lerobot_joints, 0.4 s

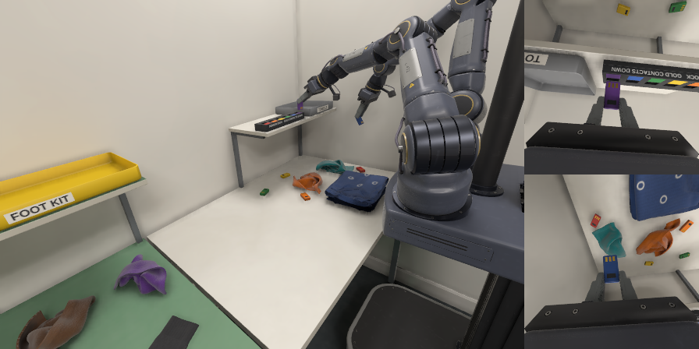R joints 6 7 -15 112 -16 31 -10, 451 -372 316, 41 -2 -91, 6 100 0, 27. L joints -66 70 -50 56 -11 36 53, 646 -180 411, 82 -1 -57, 0 100 -1, 27. Torso joints 552. Base. Camera -5 784 563, 65 -65 -41, -73 -67 -9
{"right_j1.pos": 6.2, "right_j2.pos": 7.4, "right_j3.pos": -14.7, "right_j4.pos": 111.7, "right_j5.pos": -15.5, "right_j6.pos": 31.3, "right_j7.pos": -10.0, "right_grip.pos": 24, "left_j1.pos": -65.8, "left_j2.pos": 69.9, "left_j3.pos": -49.6, "left_j4.pos": 56.5, "left_j5.pos": -11.0, "left_j6.pos": 35.6, "left_j7.pos": 53.1, "left_grip.pos": 24, "t1.pos": 551.5, "forward.pos": 0.0, "left.pos": 0.0, "turn_left.pos": 0.0}

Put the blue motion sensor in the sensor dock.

{"right_j1.pos": 8.8, "right_j2.pos": 6.3, "right_j3.pos": -11.5, "right_j4.pos": 109.3, "right_j5.pos": -6.3, "right_j6.pos": 22.5, "right_j7.pos": -19.2, "right_grip.pos": 1, "left_j1.pos": -64.3, "left_j2.pos": 70.8, "left_j3.pos": -49.2, "left_j4.pos": 54.4, "left_j5.pos": -10.8, "left_j6.pos": 36.0, "left_j7.pos": 52.7, "left_grip.pos": 0, "t1.pos": 551.5, "forward.pos": 0.0, "left.pos": 0.0, "turn_left.pos": 0.0}
